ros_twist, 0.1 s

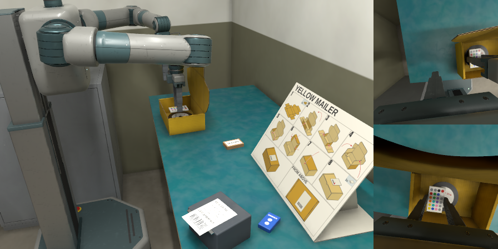R 495 48 54, -1 -1 -100, -1 -100 1, 51. L 477 231 143, 0 -1 -100, 1 -100 1, 0. Base. Camera 232 -1268 612, 20 88 -44, 97 -24 -5

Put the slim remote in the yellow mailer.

right_twist: {linear: {x: -0.001, y: 0.000, z: -0.024}, angular: {x: 0.00, y: 0.00, z: 0.00}}
right_gripper: {position: 0.040}
left_twist: {linear: {x: 0.000, y: 0.000, z: 0.000}, angular: {x: 0.00, y: 0.00, z: 0.00}}
left_gripper: {position: 0.000}
cmd_vel: {linear: {x: 0.000, y: 0.000}, angular: {z: 0.00}}
